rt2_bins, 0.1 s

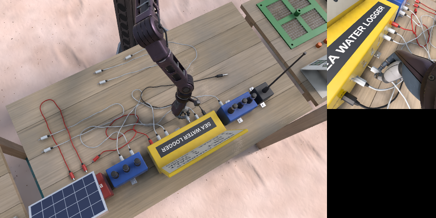R 471 -489 45, 51 18 -84, -41 -81 -42, 3, tips 15 28 105, 14 50 105, 6 37 53, -9 36 47, -18 35 43. Base. Camera 509 -885 1231, -11 30 -95, 86 51 6

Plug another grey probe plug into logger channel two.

0 130 127 128 128 128 128 255 128 128 128 128 128 128 128 128 128 128 128 128 128 128 128 128 128 128
